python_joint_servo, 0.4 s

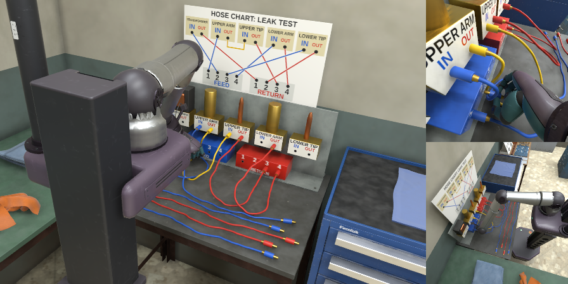R joints -11 90 28 64 90 -60 6, 629 149 27, 45 11 -88, -6 -99 -16, 2, tips 17 34 106, 18 58 107, 7 45 63, -10 43 56, -22 42 51. Torso joints 907. Base. Camera -553 -469 802, 80 36 -47, 44 -90 5
arm.servo_j([-0.190, 1.574, 0.482, 1.112, 1.568, -1.039, 0.113])
arm.gripper.move(0.002)
arm.move_thumb(0.017, 0.034, 0.106)
arm.move_index(0.018, 0.058, 0.107)
arm.move_middle(0.007, 0.045, 0.063)
arm.move_ring(-0.010, 0.043, 0.056)
arm.move_little(-0.022, 0.042, 0.051)
torso.move(0.907)
base.move(0.000, 0.000, 0.000)

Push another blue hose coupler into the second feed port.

arm.servo_j([-0.188, 1.582, 0.483, 1.093, 1.570, -1.037, 0.098])
arm.gripper.move(0.000)
arm.move_thumb(0.020, 0.052, 0.096)
arm.move_index(0.022, 0.040, 0.096)
arm.move_middle(0.007, 0.045, 0.062)
arm.move_ring(-0.011, 0.042, 0.056)
arm.move_little(-0.021, 0.041, 0.051)
